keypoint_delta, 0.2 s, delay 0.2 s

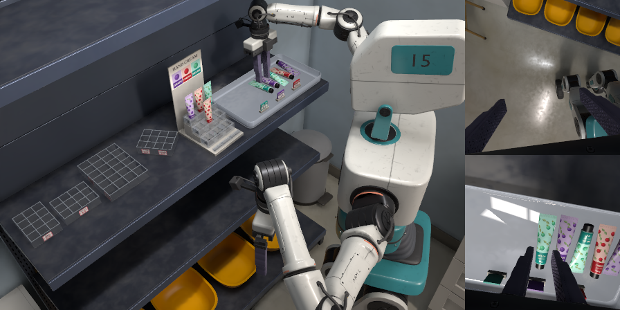R 68 1018 1445, 6 100 -7, 69 1 72, 31. L 49 973 665, 0 100 0, 33 0 94, 128. Base. Camera 2079, -3 70 71, 100 4 0

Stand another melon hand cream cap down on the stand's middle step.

R498524497502501504502499504 L500500500 B500500500
